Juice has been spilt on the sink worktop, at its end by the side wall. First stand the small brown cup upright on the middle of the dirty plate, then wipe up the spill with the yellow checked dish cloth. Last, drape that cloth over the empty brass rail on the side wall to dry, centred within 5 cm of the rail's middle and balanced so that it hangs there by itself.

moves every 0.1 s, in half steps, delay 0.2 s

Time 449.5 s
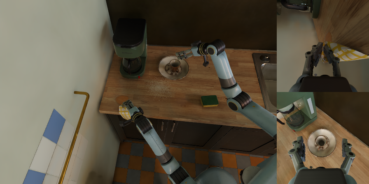C558 R556709449451566557576500565104e619723366 L464751385452537580519593468003e535761279

R502498499 L465510561
L466504555
L478498533
L492496513
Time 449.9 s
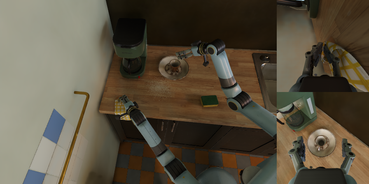C558 R556709449451566558576500565104e619723367 L457756398452537580519593469003e529749286

hold
hold
hold
hold
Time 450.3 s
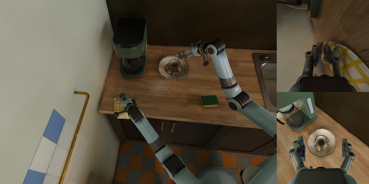C558 R556709449451566557576500565104e619723367 L455756401452537580519593468003e527740289

hold
L501496502
L501496502
hold
